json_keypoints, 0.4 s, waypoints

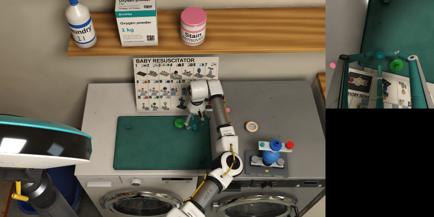R 675 -327 63, 0 1 -100, 21 98 1, 46, tips 0 -30 199, 25 15 200, -26 15 200. Base. Camera -194 -260 1564, 54 5 -84, 4 -100 -4
{"arm": {"points": [674.5, -328.0, 182.9, 667.5, -359.6, 62.7, 681.5, -295.1, 63.1], "thumb": [0.0, -29.5, 199.4], "index": [25.1, 14.6, 199.7], "middle": [-25.7, 14.5, 200.0]}, "base": [0.0, 0.0, 0.000]}

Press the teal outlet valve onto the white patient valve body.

{"arm": {"points": [673.5, -328.2, 150.4, 666.1, -360.7, 30.5, 680.1, -296.3, 30.3], "thumb": [0.0, -29.6, 199.3], "index": [24.7, 14.4, 199.6], "middle": [-25.8, 14.5, 199.9]}}
